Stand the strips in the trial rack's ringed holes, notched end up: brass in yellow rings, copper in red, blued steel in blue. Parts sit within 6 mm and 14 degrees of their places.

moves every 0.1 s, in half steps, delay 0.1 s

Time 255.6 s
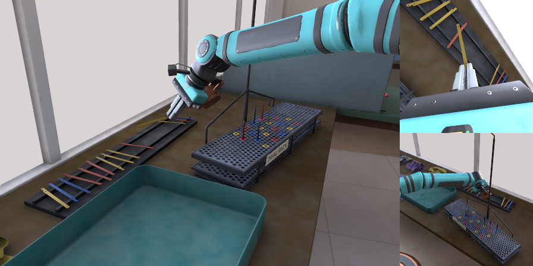C523 R483578472446582517448451570005

R625392475578452502500
R632400480574456500500
R636406487572456496500
R638416496573454490500
R636424503573452485500
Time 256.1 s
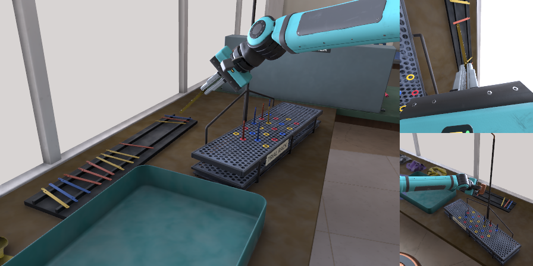C523 R509556467435566538432427510005

R632438512575450476500
R627452520578450469500
R619466526581450462500
R609480530582454458500
R594492530576458459500
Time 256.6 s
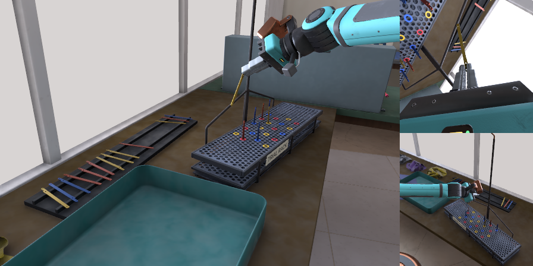C523 R537544470430554546429451449005

R574506525564468463500
R552524519547476471500
R531546510528486480500
R515564506
R506576501505498496500
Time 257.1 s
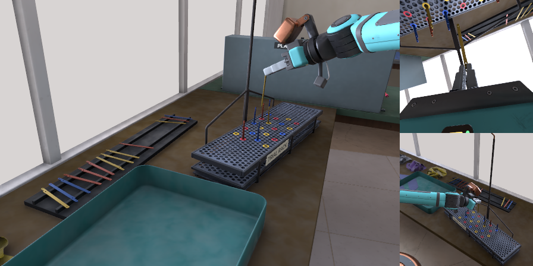C523 R552547476431550552438496422005

R502570499
R500552497
R500532497
R500514497
hold
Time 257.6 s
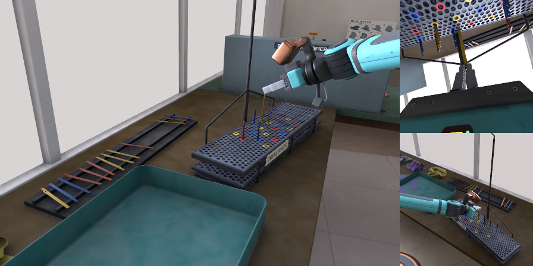C523 R552560476431550553438498421005

hold
hold
R500502497502500499500
R498508497
R498512497
R499516498502500499500
